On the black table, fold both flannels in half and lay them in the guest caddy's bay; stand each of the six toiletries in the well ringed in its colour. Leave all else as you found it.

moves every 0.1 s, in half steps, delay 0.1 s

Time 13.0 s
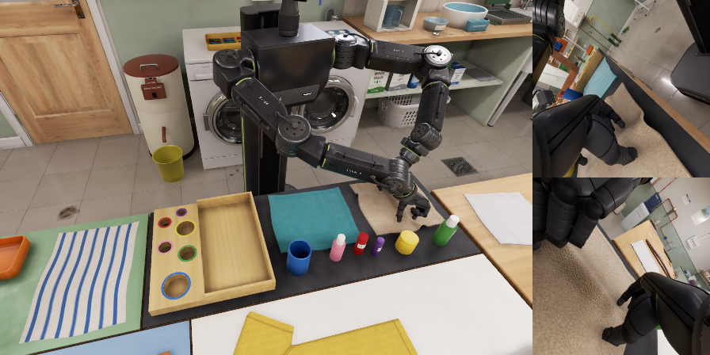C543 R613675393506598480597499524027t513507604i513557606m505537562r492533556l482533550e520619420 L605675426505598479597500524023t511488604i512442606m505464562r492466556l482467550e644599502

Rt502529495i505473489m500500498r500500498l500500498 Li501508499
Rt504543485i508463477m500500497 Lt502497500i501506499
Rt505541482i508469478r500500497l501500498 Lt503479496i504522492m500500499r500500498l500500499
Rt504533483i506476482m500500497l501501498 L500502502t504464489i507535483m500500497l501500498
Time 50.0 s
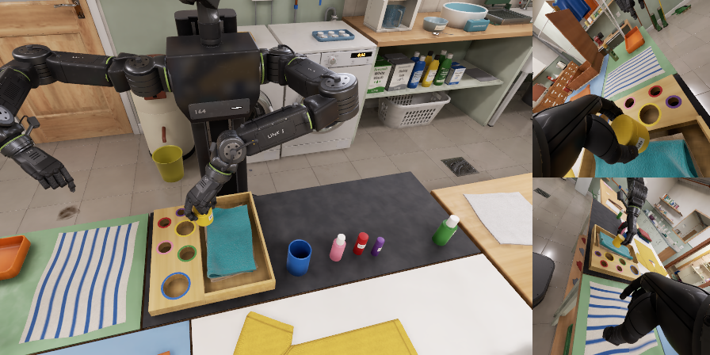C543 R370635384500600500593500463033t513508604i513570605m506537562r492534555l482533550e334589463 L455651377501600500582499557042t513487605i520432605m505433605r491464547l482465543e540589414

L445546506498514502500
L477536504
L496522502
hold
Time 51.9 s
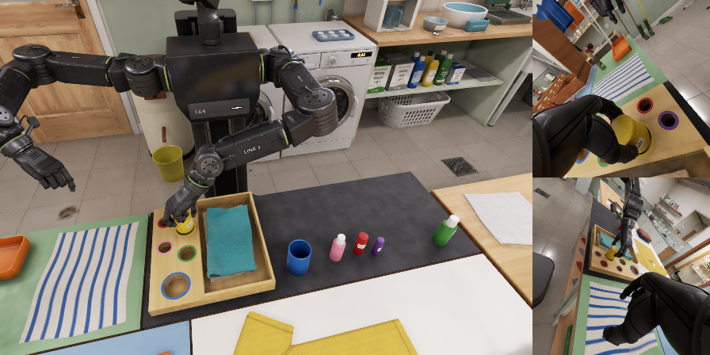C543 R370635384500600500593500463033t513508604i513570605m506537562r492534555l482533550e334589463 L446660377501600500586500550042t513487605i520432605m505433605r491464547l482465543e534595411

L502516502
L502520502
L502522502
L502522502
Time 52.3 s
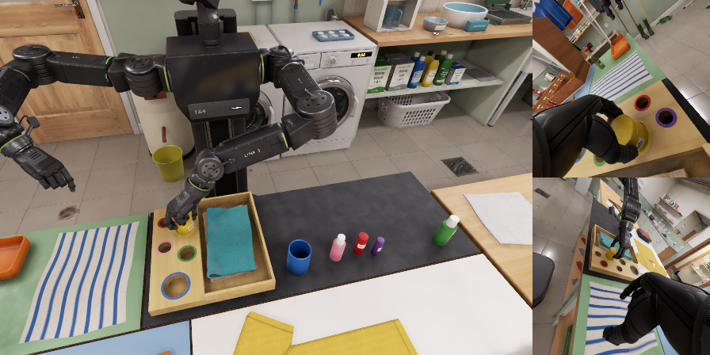C543 R370635384500600500593500463033t513508604i513570605m506537562r492534555l482533550e334589463 L446663377501600500586500550042t513487605i520432605m505433605r491464547l482465543e534597411

L502518502
L502514502
hold
hold
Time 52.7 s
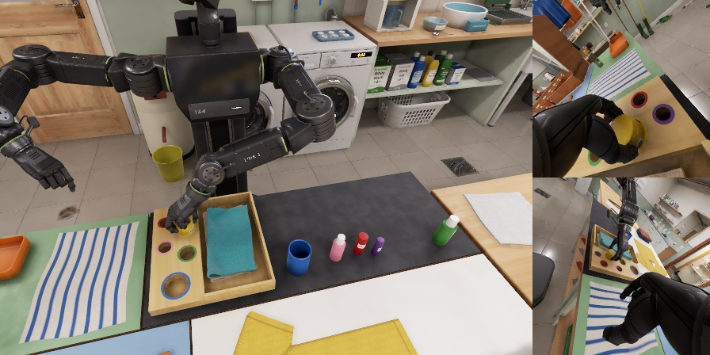C543 R370635384500600500593500463033t513508604i513570605m506537562r492534555l482533550e334589463 L446666377501600500586500550042t513487605i520432605m505433605r491464547l482465543e534599411

hold
Lt499484497
hold
Lt500492499i499504500m500504499
Lt501500500i500500501m500501500
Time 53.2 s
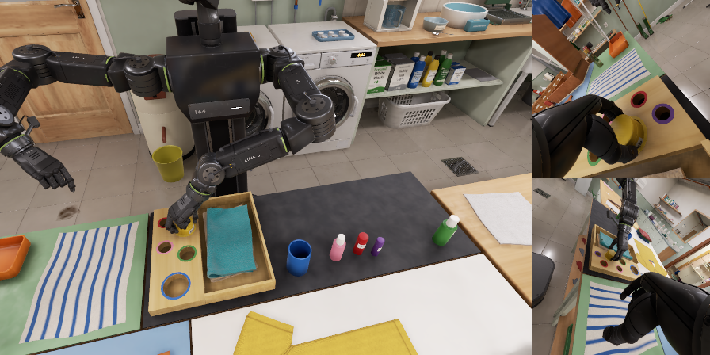C543 R370635384500600500593500463033t513508604i513570605m506537562r492534555l482533550e334589463 L446666377501600500586500550042t513487605i520432605m505433605r491464547l482465543e534599411

L502498502t501501500i500499500m500499500
Lt500502500i500499500m500499500
L502488502t500502500i500498499m500498500
L500474502t500503500i500497500m500497500e496478498
L514456501500498500500t500508500i500493500m500493500r500500502l500501502
L536438500500492500500i500495500m500494500r500501503
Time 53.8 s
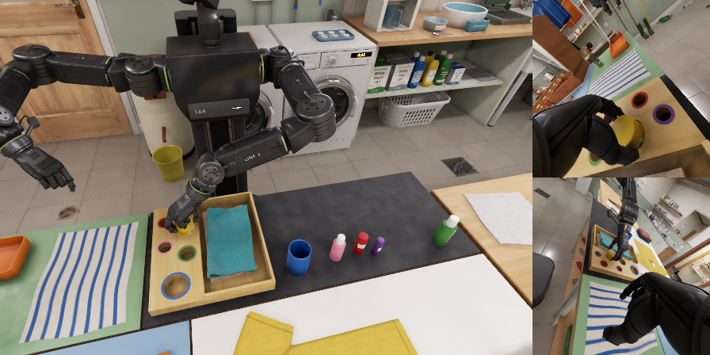C543 R370635384500600500593500463033t513508604i513570605m506537562r492534555l482533550e334589463 L446665377501600500586500550048t513490605i520429605m505430605r491464547l482465543e534598411

L569440495500484500500r500502506l500502504
L600456490500476500500m500499500r500501505l500500503
L622476489500472500500r500500503
L632486488500470500500r500500502l501500501e595482550
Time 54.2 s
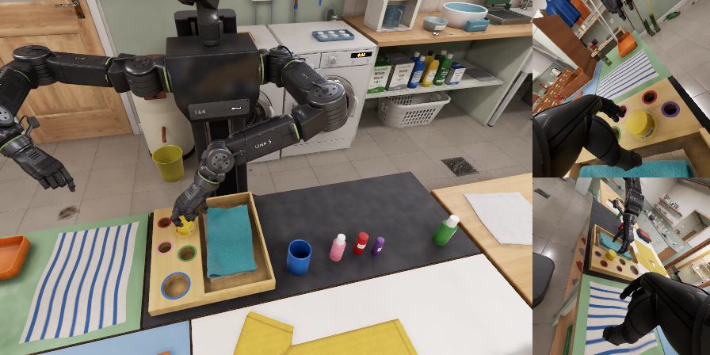C543 R370635384500600500593500463033t513508604i513570605m506537562r492534555l482533550e334590463 L455656376501600499582500557060t513497605i520424605m505424605r492466552l481466547e542592414

L634490488500468500500r500500502l500500501
L634490488500468500500l500500501
L634490488502468498500l500500501
L634490488502468498500r500500501
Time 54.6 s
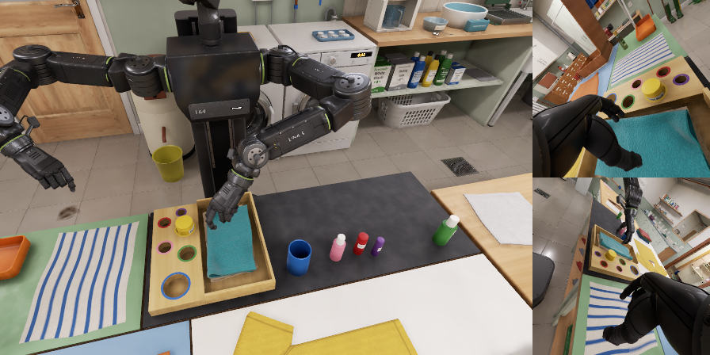C543 R370635384500600500593500463033t513508604i513570605m506537562r492534555l482533550e334589463 L477653374500600499571500571060t513497605i520424605m505424605r492466554l481466548e559590424

L634490488500468498500e569490568
L634490488500468500500e561492567
L634488488500468500500e557494568
L634488488500468500500e549498566
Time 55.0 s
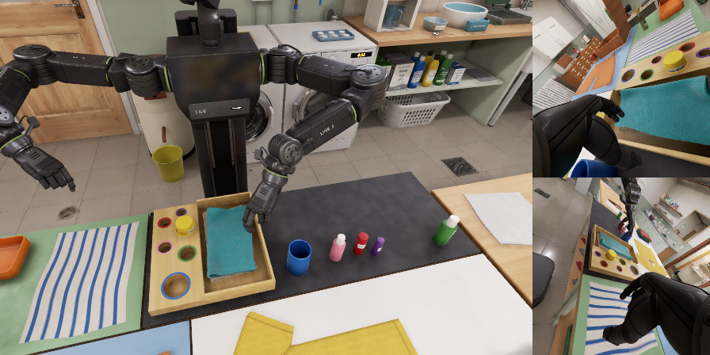C543 R370635384500600500593500463033t513508604i513570605m506537562r492534555l482533550e334589463 L500652372501600500556500583060t513497605i520424605m505424605r492466555l482466549e571589435

L634490488500468500500e543496565
L634490486500468500500
L634488486500468500500
L634488488500468498500
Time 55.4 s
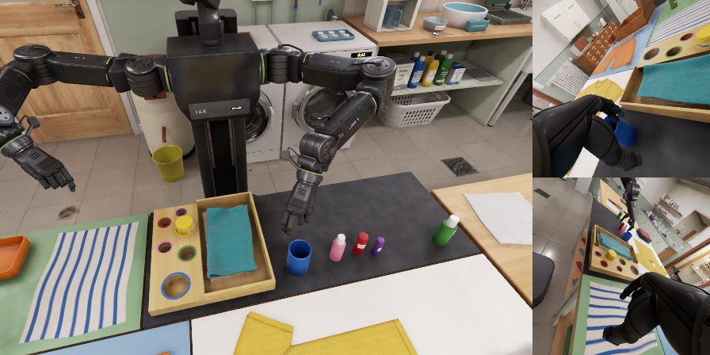C543 R370635384500600500593500463033t513508604i513570605m506537562r492534555l482533550e334590463 L526650369500600500537500593060t513497605i520424605m505424605r492466555l482466549e580588449

L634490488500468498500
L634490488500468498500
L634494486500468500500e515500534
L632500486500468500500
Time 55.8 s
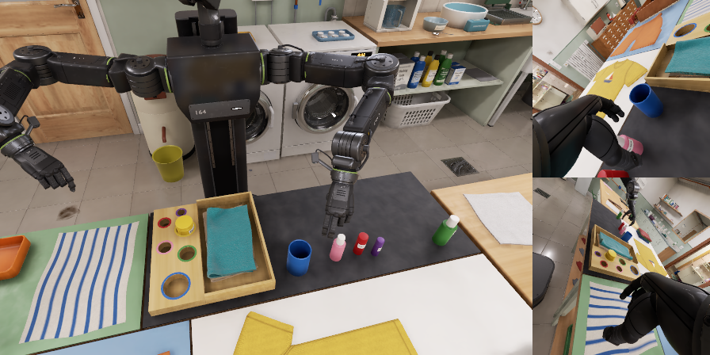C543 R370635384500600500593500463033t513508604i513570605m506537562r492534555l482533550e334590463 L546649367500600500521500598060t513497605i520424605m505424605r492466555l482466549e584590455

L630512488500470500500
L624526489500470498500
L608530491498474498500
L581528493498480498500
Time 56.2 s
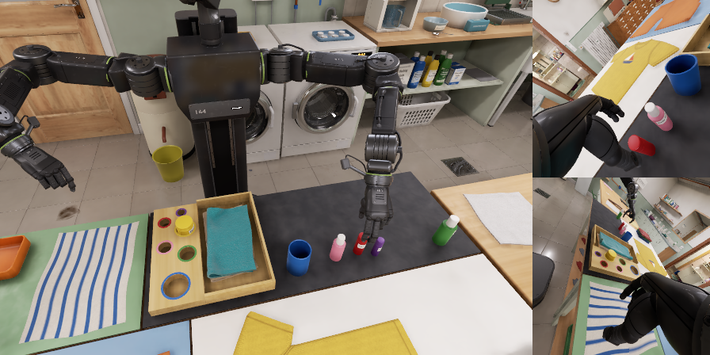C543 R370635384500600500593500463033t513508604i513570605m506537562r492534555l482533550e334589463 L570651364499600501501499600060t513497605i520424605m505424605r492466555l482466549e585592459

L551518495498488498500
L524508499
hold
hold
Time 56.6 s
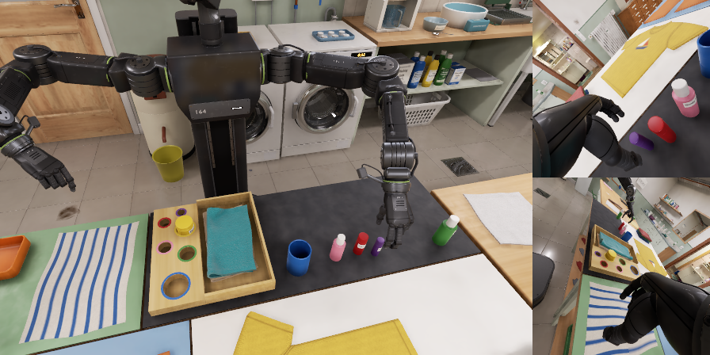C543 R370635384500600500593500463033t513508604i513570605m506537562r492534555l482533550e334589463 L579654363500600500494500600060t513497605i520424605m505424605r492466555l482466549e585593459

L500498502500500500500
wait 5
L498500502
L496500502
hold
hold
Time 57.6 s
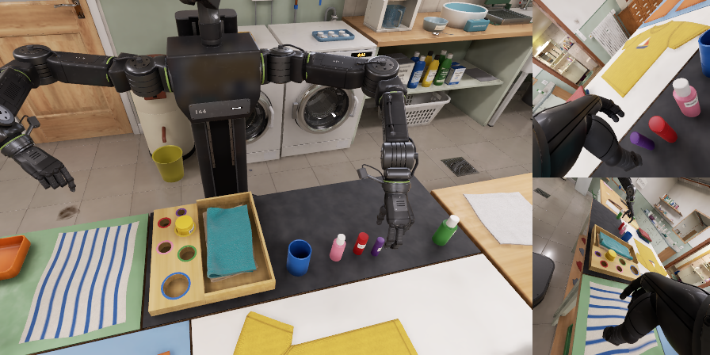C543 R370635384500600500593500463033t513508604i513570605m506537562r492534555l482533550e334589463 L579654363500600500494500600060t513497605i520424605m505424605r492466555l482466549e585593459

hold
L502508502t499498500i500504500m500503500l501501501
L502518502t499495500i500506500m500505500
L500532502i500506500m500505500e497506492
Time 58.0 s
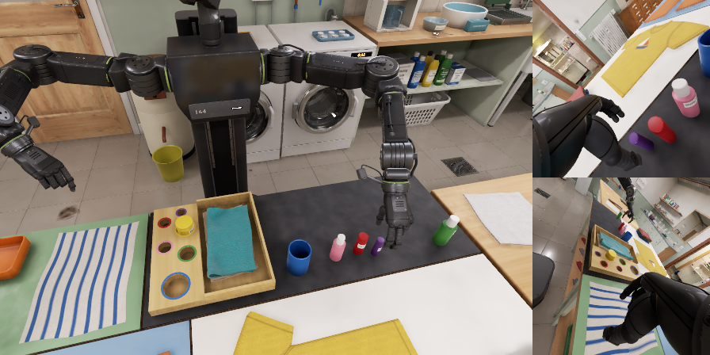C543 R370635384500600500593500463033t513508604i513570605m506537562r492534555l482533550e334589463 L579655363500600500494500600058t513496605i520426605m505426605r492466555l482467549e585593459

L500540502t500496500i500506500m500505500e497508492
L500540502t500496500i500506500m500505500e495508487
L500532502t500496500i500505500m500505500
L500520502t500496500i500505500m500505500
